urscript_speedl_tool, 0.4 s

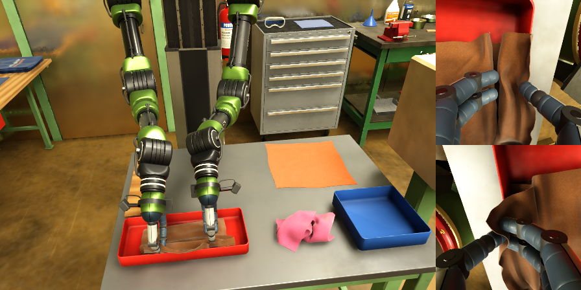R -177 648 545, 0 97 -26, 0 26 97, 0, tips 0 -9 144, 12 0 145, -12 0 145. L -42 646 585, 4 94 -33, 7 -33 -94, 23, tips 0 21 146, 12 -20 147, -12 -19 147. Base. Camera 1560, -2 54 84, 100 4 0

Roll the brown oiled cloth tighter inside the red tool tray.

speedl(in_tool([0.000, 0.000, 0.000, 0.00, 0.00, 0.00]), a=5) # right
rq_move(255) # right
set_thumb([0.000, 0.000, 0.000]) # right
set_index([0.000, 0.000, 0.000]) # right
set_middle([0.000, 0.000, 0.000]) # right
speedl(in_tool([0.005, 0.021, -0.007, 0.10, 0.00, -0.03]), a=5) # left
rq_move(198) # left
set_thumb([0.000, 0.007, 0.000]) # left
set_index([0.000, -0.007, 0.000]) # left
set_middle([0.000, -0.007, 0.000]) # left
set_base([0.000, 0.000, 0.000])
